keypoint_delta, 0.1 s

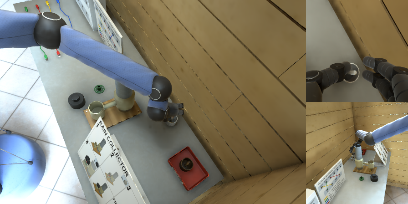R 194 836 438, 39 80 46, 91 -40 -9, 22, tips 0 -23 177, 15 21 178, -15 22 178. Base. Camera 971, 10 87 49, 99 -12 0

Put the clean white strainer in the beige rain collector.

R503504499503497500495501501t500500500i500499500m500500500 B500500500
